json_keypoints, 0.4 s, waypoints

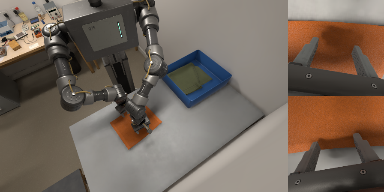R 392 -53 47, 4 2 -100, 45 -89 0, 66. L 562 9 59, 3 1 -100, 15 -99 0, 66. Camera 897 -15 996, -52 11 -85, 35 93 -9
{"right": {"points": [386.4, -55.0, 166.9, 372.3, -14.4, 46.9, 410.8, -91.1, 47.1]}, "left": {"points": [558.2, 8.0, 179.4, 568.5, -33.5, 59.3, 555.6, 51.5, 59.6]}}

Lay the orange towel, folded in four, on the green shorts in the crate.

{"right": {"points": [391.4, -51.7, 139.8, 378.0, -10.7, 19.9, 406.0, -91.8, 19.7]}, "left": {"points": [564.9, 5.2, 141.8, 578.1, -35.8, 21.8, 552.8, 46.4, 21.8]}}
